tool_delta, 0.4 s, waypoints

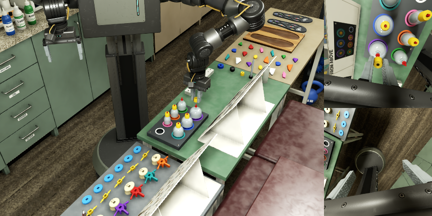R -399 743 1220, 0 100 0, -99 0 -12, 110. L 130 1002 1267, 0 100 0, -82 0 57, 20. Base. Camera 1125, -2 64 77, 100 2 0

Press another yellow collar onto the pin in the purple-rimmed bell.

R500500500 L499499512500500500490 B500500500
